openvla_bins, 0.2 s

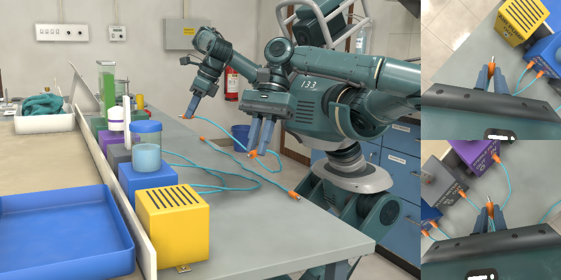R -62 -80 1198, -43 86 29, 16 -25 96, 14. L 96 18 826, -26 96 -11, -80 -15 58, 15. Base. Camera 393, 1 -97 -24

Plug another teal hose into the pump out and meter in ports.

123 148 96 129 99 122 1 114 143 119 128 155 135 1 128 128 128
